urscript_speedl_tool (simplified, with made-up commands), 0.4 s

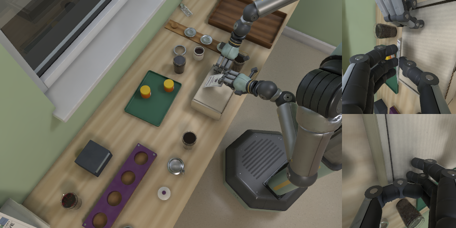R 249 1200 791, -30 86 -42, -40 -51 -76, 0, tips 0 21 109, 23 28 146, 0 20 146, -23 23 147. L 245 1118 679, -58 60 56, 52 80 -31, 0, tips 0 6 148, 23 -11 146, 0 -7 146, -23 -11 147. Base. Camera 1288, 0 91 42, 100 0 0

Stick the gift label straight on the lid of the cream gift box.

right: speedl(in_tool([0.000, 0.000, 0.000, 0.00, 0.00, 0.00]), a=5)
right: rq_move(255)
right: set_thumb([0.000, 0.000, 0.000])
right: set_index([0.000, 0.000, 0.000])
right: set_middle([0.000, 0.000, 0.000])
right: set_ring([0.000, 0.000, 0.000])
left: speedl(in_tool([0.003, -0.039, -0.014, 0.05, 0.00, 0.00]), a=5)
left: rq_move(255)
left: set_thumb([0.000, 0.000, 0.000])
left: set_index([0.000, 0.000, 0.000])
left: set_middle([0.000, 0.000, 0.000])
left: set_ring([0.000, 0.000, 0.000])
set_base([0.000, 0.000, 0.000])
